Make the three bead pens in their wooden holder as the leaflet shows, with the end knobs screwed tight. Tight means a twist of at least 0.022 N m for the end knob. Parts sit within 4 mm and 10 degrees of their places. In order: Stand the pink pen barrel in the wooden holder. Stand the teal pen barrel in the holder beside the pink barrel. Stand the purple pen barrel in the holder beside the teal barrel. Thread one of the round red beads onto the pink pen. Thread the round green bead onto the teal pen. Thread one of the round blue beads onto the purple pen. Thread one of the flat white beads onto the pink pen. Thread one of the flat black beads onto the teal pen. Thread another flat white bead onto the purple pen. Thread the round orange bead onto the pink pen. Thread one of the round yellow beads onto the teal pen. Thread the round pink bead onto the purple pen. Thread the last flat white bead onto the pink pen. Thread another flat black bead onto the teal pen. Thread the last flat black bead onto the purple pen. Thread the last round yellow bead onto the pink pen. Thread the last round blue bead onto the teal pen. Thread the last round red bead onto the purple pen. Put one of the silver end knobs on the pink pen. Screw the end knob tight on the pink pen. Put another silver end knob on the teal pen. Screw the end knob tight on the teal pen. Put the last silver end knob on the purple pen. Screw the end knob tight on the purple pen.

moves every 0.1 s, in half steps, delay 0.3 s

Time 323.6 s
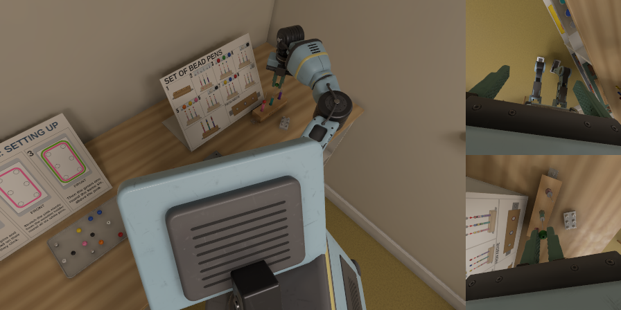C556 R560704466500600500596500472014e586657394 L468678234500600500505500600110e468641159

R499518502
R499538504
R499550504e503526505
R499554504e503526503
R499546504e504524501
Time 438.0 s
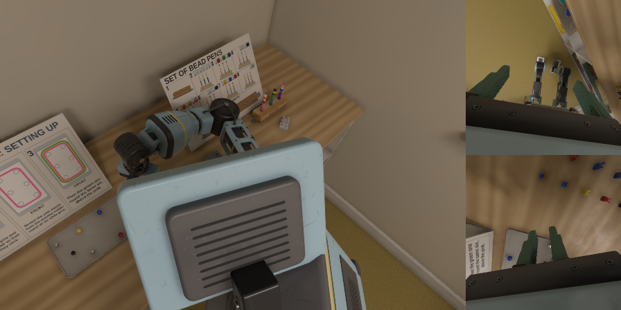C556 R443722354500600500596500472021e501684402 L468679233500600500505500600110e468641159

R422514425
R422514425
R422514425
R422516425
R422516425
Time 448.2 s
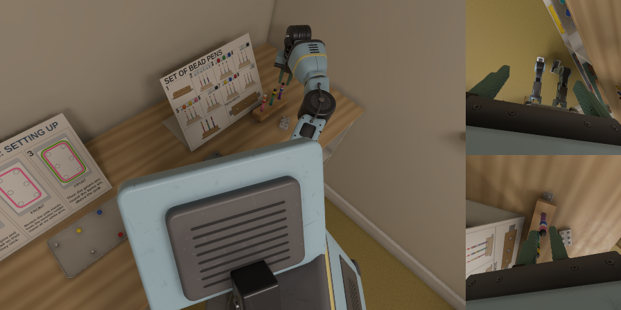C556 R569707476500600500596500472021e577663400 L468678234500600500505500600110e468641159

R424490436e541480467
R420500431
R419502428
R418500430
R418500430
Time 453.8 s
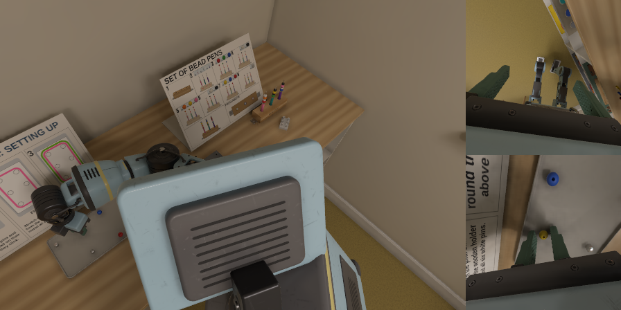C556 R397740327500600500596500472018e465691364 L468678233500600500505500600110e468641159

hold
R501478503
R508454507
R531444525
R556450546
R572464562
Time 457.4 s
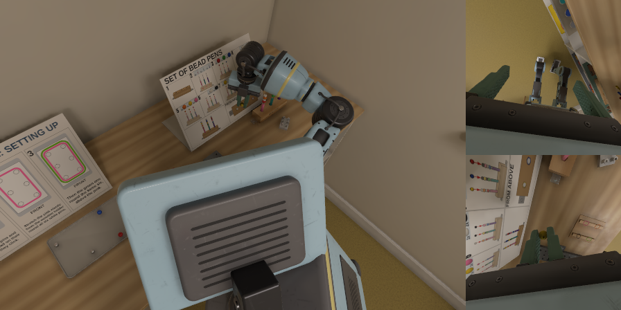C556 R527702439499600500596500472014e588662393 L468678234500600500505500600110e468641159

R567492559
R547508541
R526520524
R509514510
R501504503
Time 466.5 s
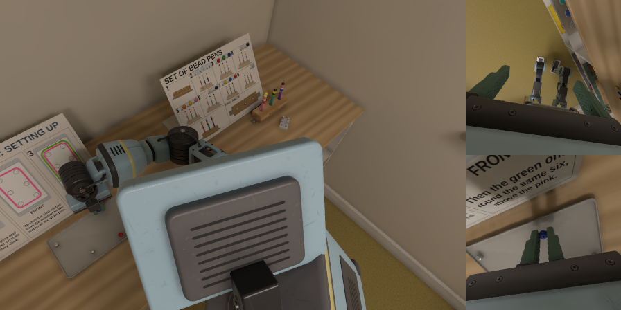C556 R413734345499600500585501553014e479691384 L468678233500600500505500600110e468641159

R581482566498514499500
R581480566499514497500
R581482567501512498500
R581480567501512498500
R581480566499514497500
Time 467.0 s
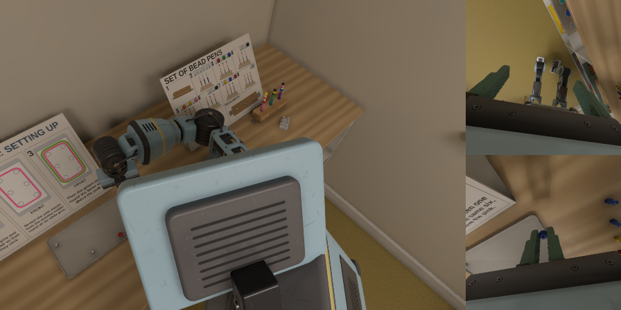C556 R432728361499600500590501544014e496688398 L468678233500600500505500600110e468641159

R581482566500514500500
R581482566500514500500
R581480566500514500500
R581480566500512500500
R579480565500512500500
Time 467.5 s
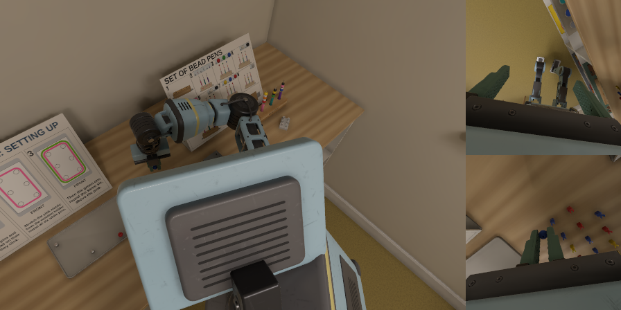C556 R454723379499600500595501532014e522680409 L468678234500600500505500600110e468641159

R579480565499514497500e594464490
R581482566499514497500e592470483
R581482567500512500500e592470476
R581482566500512500500e586474472
R579480565500514500500
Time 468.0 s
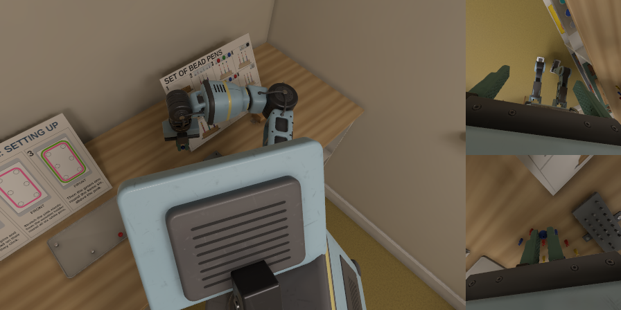C556 R476717397500600500598500520014e550668410 L468678233500600500505500600110e468641159

R581482566501514498500
R581480566501514498500
R581480566500514500500
R581482566500512500500e546492471
R581482566501512498500e541496474
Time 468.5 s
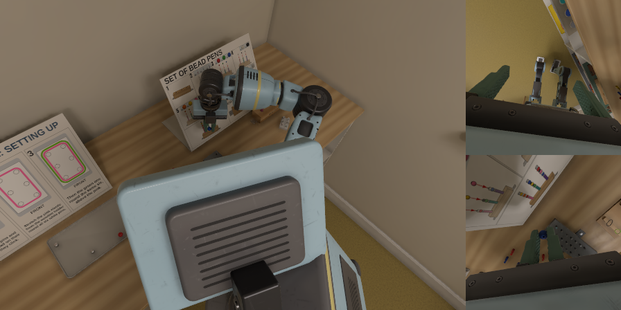C556 R498712416500600500600500507014e573661402 L468678233500600500505500600110e468641159

R579482567501514498500e533498477
R579480565500514500500e529494478
R581480566500514500500e523496482
R581482566501514498500e515498488
R579482565501512498500
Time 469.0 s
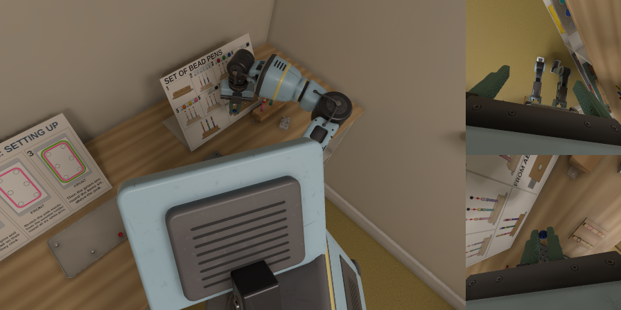C556 R520707434500600499600500495014e585659394 L468678233500600500505500600110e468641159

R579482565502512501500
R579480565502514501500
R579482565501514498500
R574486561501512498500
R564492553501510498500
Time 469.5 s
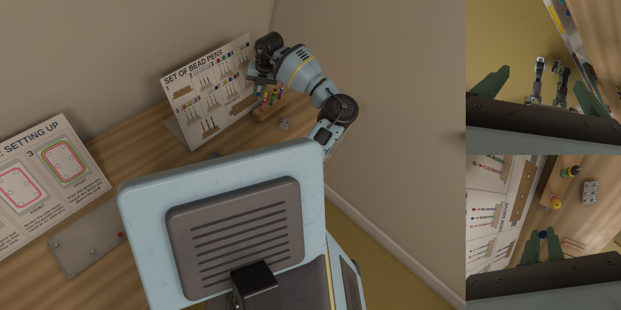C556 R545701454499600500598501481014e589657391 L468678233500600500505500600110e468641159

R544506538503508499500
R525518521
R509514510e497512508
hold
hold
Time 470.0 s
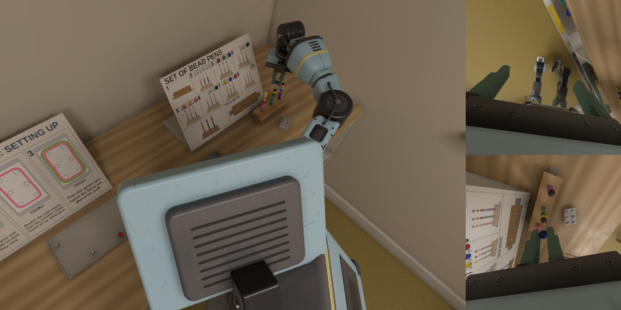C556 R559700466500600500596500473014e585656393 L468678234500600500505500600110e468641159

R500500500500502500500
hold
hold
R500504500
R500508500
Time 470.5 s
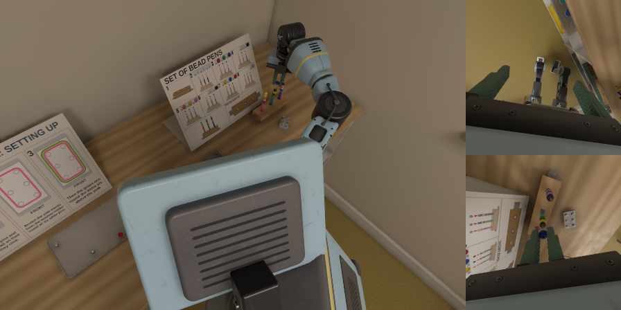C556 R560701466500600500596500472014e585658394 L468678233500600500505500600110e468641159

R500508500
R500508500
R500508500
R500508500
R500508500
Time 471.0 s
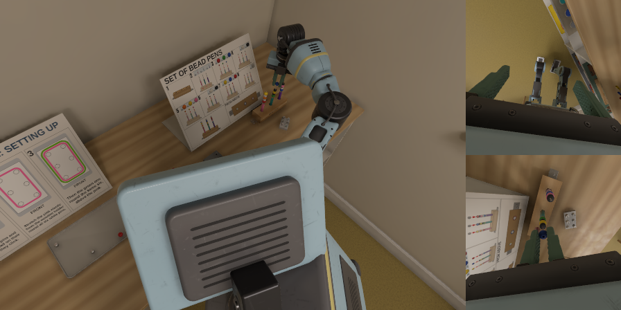C556 R560703467500600500596500472014e585658394 L468678234500600500505500600110e468641159

R500506500
R500504500
hold
hold
hold
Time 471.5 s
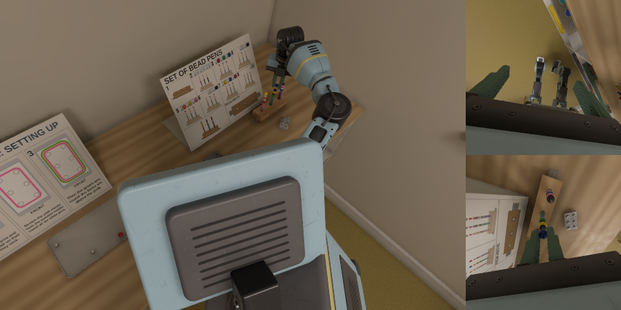C556 R560705467500600500596500472014e586659394 L468678234500600500505500600110e468641159

R500508500
R499518502
R499518502
R499514502
R500508500
hold
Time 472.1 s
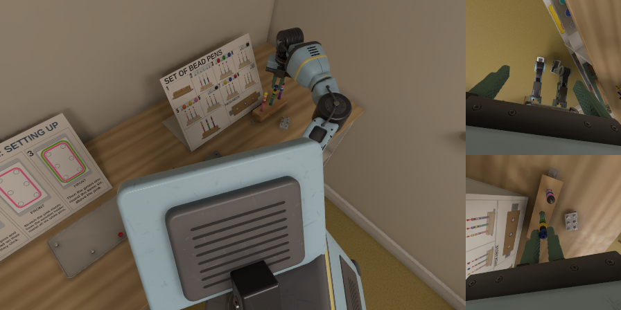C556 R560707467500600500596500472014e586660394 L468678233500600500505500600110e468641159

hold
hold
R500500500500500500511
hold
hold
hold
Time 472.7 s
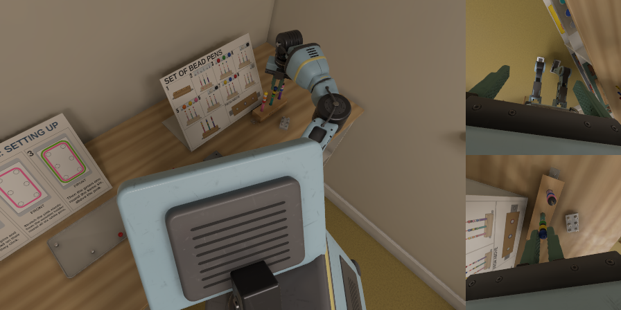C556 R560708467500600500596500472014e586661394 L468678233500600500505500600110e468641159

hold
hold
R500476500
R495458496500498500500
R475464473500494500500
R452482448500488500500e522494484
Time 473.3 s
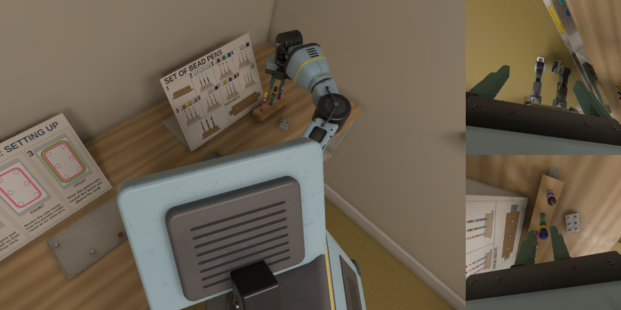C556 R560708467500600500596500472025e586660394 L468678234500600500505500600110e468641159

R438498433500484500500e528504480
R432510426500484500500e525506481
R429516423498484499500
R427518422497484501500
R429518423499484502500
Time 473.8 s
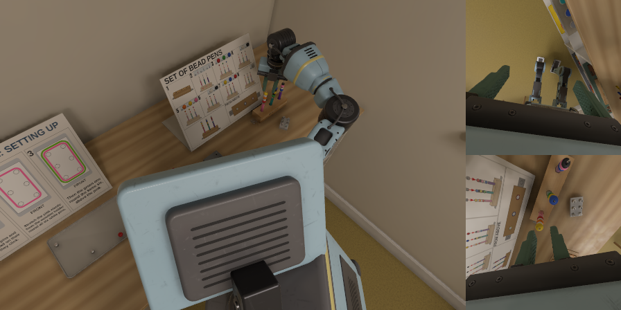C556 R547702453500600501598500483025e591658389 L468678233500600500505500600110e468641159

R429516423499484502500e502508501
R427516422497484501500e493508508
R426516424498484499500e487506514
R428518425500484500500
R429518423499484502500
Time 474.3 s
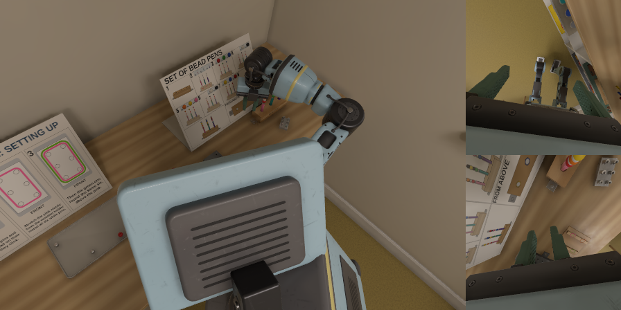C556 R530706434500600501600500496025e593658388 L468678233500600500505500600110e468641159

R429516423497484501500
R428516425498484499500e462510531
R428516425500484500500
R429516423500484500500
R431516424499484502500
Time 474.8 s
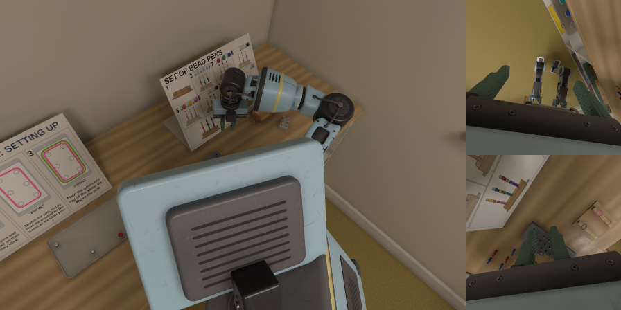C556 R510711413500600500599500511025e587659393 L468678233500600500505500600110e468641159

R430516426499484502500
R428516425500484500500
R429516423500484500500e403534537
R429516423498484499500
R428516425500484500500
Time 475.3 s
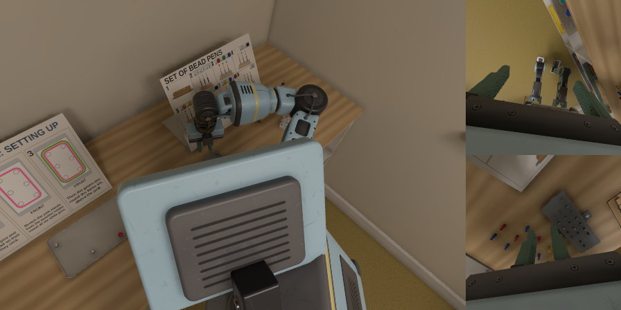C556 R489716390500600501596500528025e565663405 L468678233500600500505500600110e468641159

R431518424500484500500
R431516424499484502500
R429516423499484502500
R429516423500484500500
R430518426500484500500e385538472
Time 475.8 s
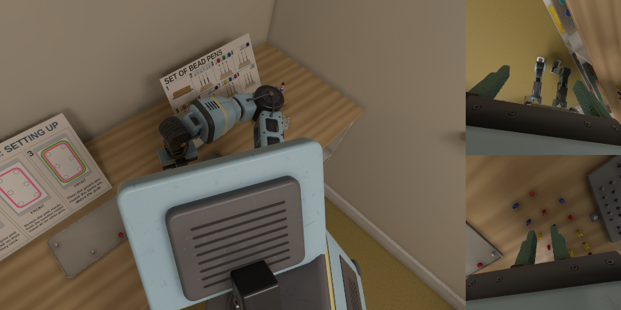C556 R472720370500600500591499541025e541672411 L468678234500600500505500600110e468641159

R430516426500484500500e393528466
R429516423499484502500e397530456
R429516423499484502500
R431516424500484500500
R432516426500484500500
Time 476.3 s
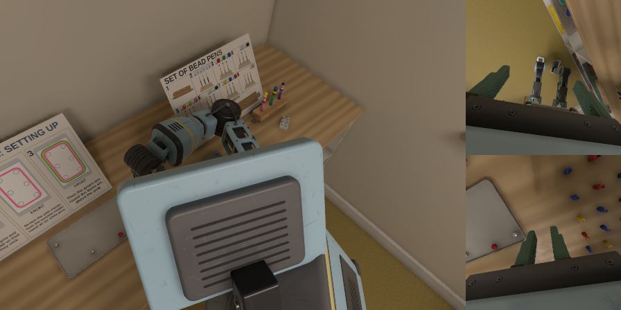C556 R451725347500600500583500556025e503685402 L468679233500600500505500600110e468641159

R435518429499484502500
R443520438499486502500
R460522457499490502500
R475522475499494502500
R489514490
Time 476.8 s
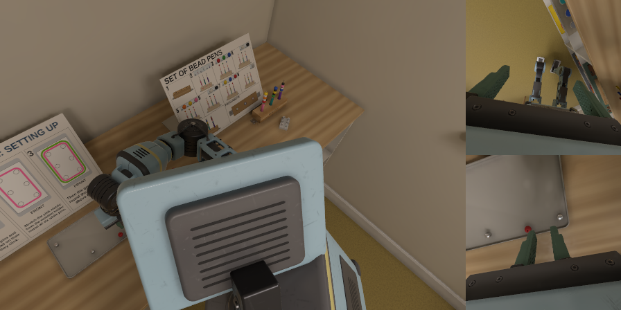C556 R433730328500600500574500567025e481691386 L468678233500600500505500600110e468641159

hold
R500500500500500500500
hold
R502504501
R502518501
R504534501
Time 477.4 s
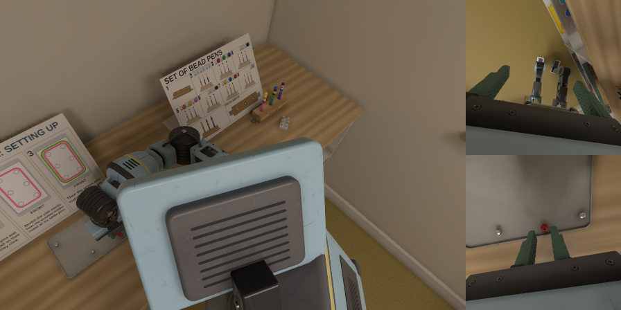C556 R430733324500600500572500569025e478693383 L468678234500600500505500600110e468641159

R502538501
R500530500
R500516500
hold
hold
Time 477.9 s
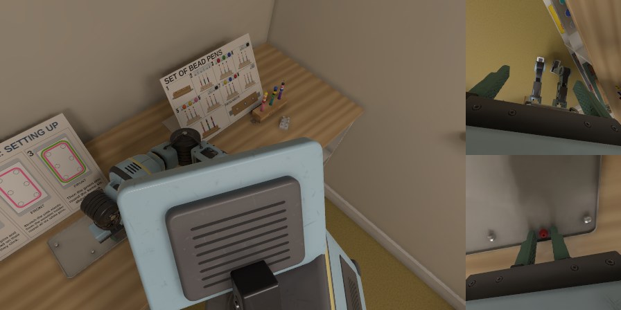C556 R430740324500600500572500569025e479695383 L468678234500600500505500600110e468641159

R500500500
R500498500
hold
R500498500500500500475
hold
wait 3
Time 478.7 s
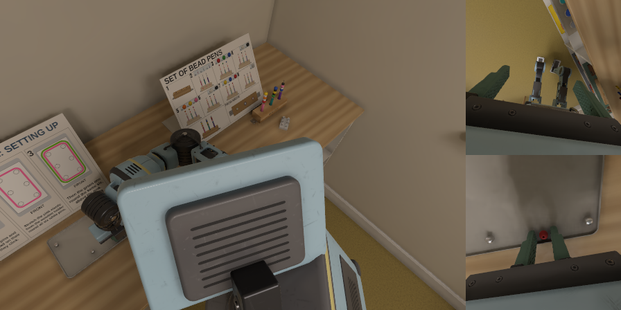C556 R430740324500600500572500569018e479696383 L468678233500600500505500600110e468641159

hold
R503480503
R509460510500502500500
R531456534500508500500
R553464556500512500500
R567474571500514500500
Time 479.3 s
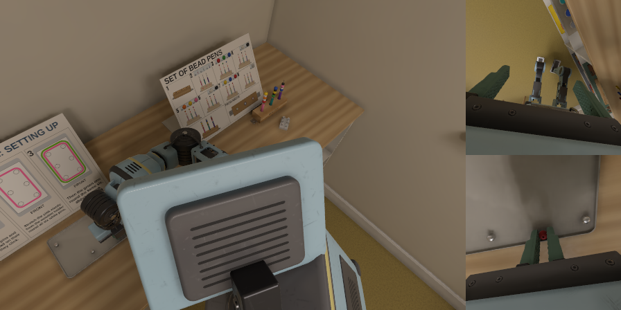C556 R431737325500600500572500569014e479695383 L468678233500600500505500600110e468641159

R571480577500516500500
R571482577501516498500
R569482576501514498500
R569482576501514498500
R572482575499516497500
